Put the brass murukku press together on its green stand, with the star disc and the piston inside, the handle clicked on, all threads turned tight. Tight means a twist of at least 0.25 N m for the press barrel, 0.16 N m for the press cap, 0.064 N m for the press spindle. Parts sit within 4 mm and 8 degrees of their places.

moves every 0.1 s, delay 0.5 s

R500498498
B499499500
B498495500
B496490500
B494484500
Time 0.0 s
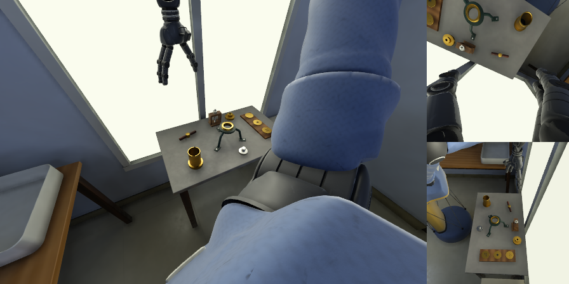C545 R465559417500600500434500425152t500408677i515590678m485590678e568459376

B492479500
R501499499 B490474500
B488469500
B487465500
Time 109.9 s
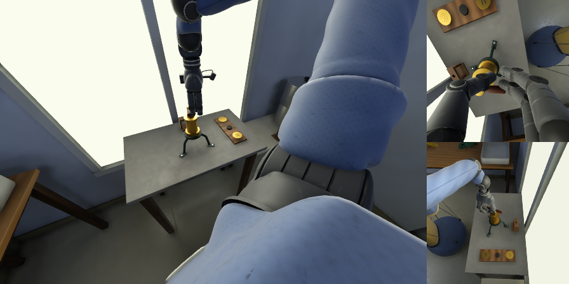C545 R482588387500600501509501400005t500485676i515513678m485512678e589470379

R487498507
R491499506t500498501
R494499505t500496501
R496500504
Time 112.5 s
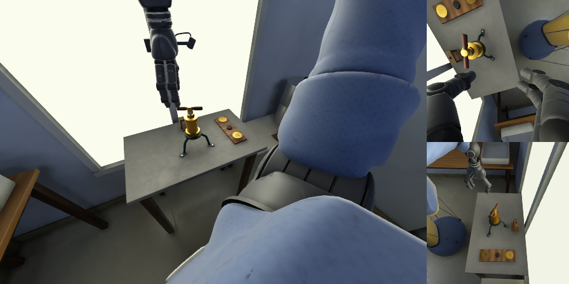C545 R469557367499600500507501400090t500443676i515556678m485555678e580453366

hold
hold
hold
hold
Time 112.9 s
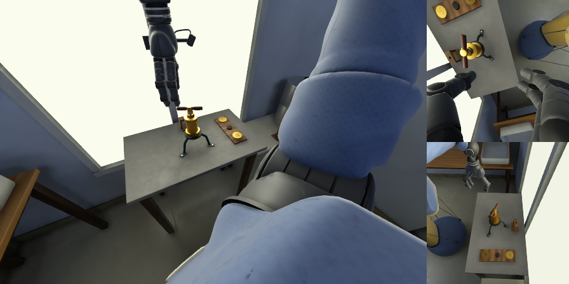C545 R470556366500600500507500400090t500443677i515556678m485555678e581453366

hold
hold
hold
hold
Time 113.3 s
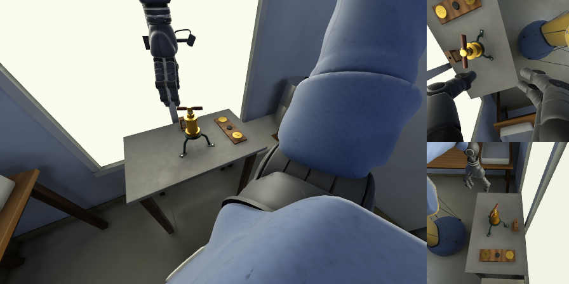C545 R470556366500600500507500400090t500443677i515556678m485555678e581453366

hold
hold
hold
hold
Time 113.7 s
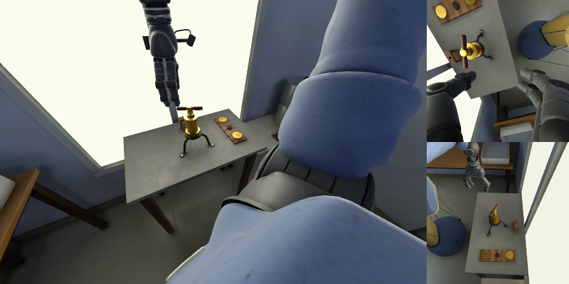C545 R470556366500600500507500400090t500443677i515556678m485555678e581453366

done
